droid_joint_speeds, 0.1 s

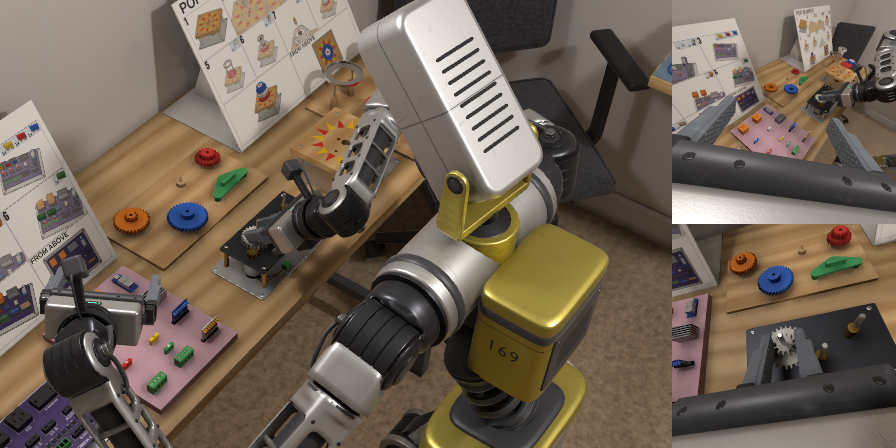R joints 84 18 -103 124 -151 96 107, 427 -12 925, 76 3 -65, 4 -100 0, 25. L joints 10 56 41 110 -66 91 -33, 380 355 1147, 55 -75 -36, -82 -57 -6, 110. Torso joints 390. Base. Camera -392 998 2235, 39 -59 -70, -80 -59 5

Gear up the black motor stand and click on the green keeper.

[0.00, 0.00, 0.00, 0.00, 0.00, 0.00, 0.00, 0.63, 0.00, 0.00, 0.00, 0.00, 0.00, 0.00, 0.00, 0.00, 0.000, 0.000, 0.000, 0.00]
